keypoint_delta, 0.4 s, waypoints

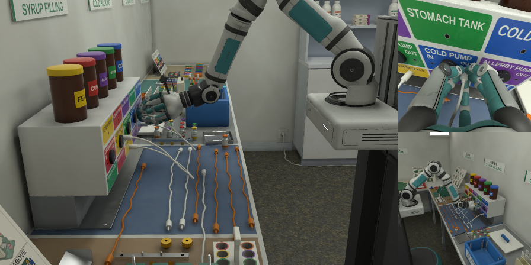R -209 396 1344, -95 30 -8, 16 69 71, 12, tips 0 -14 146, 13 -4 146, 8 12 147, -8 12 147, -13 -5 146. Base. Camera 1375, -1 33 94, 100 2 0

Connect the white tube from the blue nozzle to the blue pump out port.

R519497500500495494502505505t500495499i505499499m503505499r496504499l494499499 B500500500
